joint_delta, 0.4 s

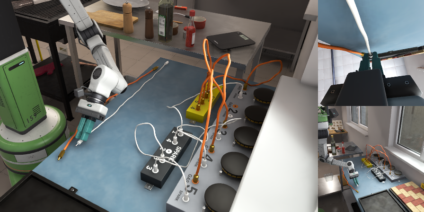R joints -100 31 136 105 -68 -52 -111, 583 -224 35, 7 -78 -62, 100 7 2, 11. Torso joints 591. Base. Camera 1152 -726 721, -37 70 -61, 88 48 1

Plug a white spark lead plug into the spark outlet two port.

R569495397602582373500490 B500500500
